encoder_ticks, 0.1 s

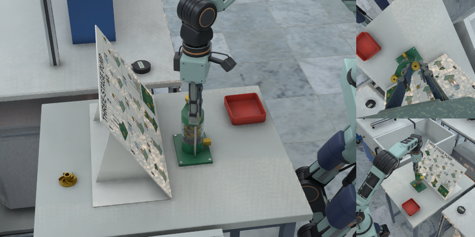R joints 0 36 41 84 -25 69 -130, 516 244 159, 0 -1 -100, 11 99 -1, 25. Torso joints 367. Base. Camera 462 1404 1059, 7 -78 -62, -100 -8 0
2050,2460,2512,3005,1767,2833,572,25,367,0,0,2048

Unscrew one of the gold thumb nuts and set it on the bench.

2055,2464,2522,3002,1760,2837,525,39,367,0,0,2048
